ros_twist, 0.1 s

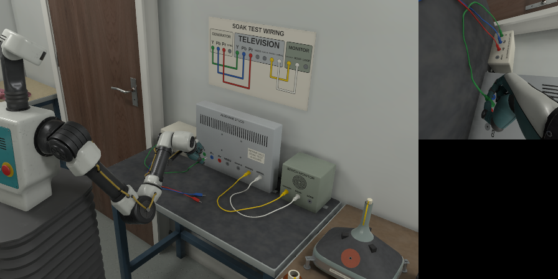R 570 -359 858, 45 -45 -77, 65 76 -7, 0, tips 18 35 105, 19 55 108, 6 45 63, -10 43 56, -22 42 51. Base. Camera -752 -1034 1703, 81 39 -44, 44 -90 0

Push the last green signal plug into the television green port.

twist: {linear: {x: 0.036, y: 0.083, z: -0.002}, angular: {x: 0.13, y: 0.14, z: 0.68}}
gripper: {position: 0.000}
thumb: {thumb_x: 0.000, thumb_y: -0.010, thumb_z: 0.010}
index: {index_x: 0.000, index_y: 0.008, index_z: 0.019}
middle: {middle_x: 0.000, middle_y: 0.000, middle_z: 0.000}
ring: {ring_x: 0.000, ring_y: 0.000, ring_z: 0.000}
little: {little_x: 0.000, little_y: 0.000, little_z: 0.000}
cmd_vel: {linear: {x: 0.000, y: 0.000}, angular: {z: 0.00}}
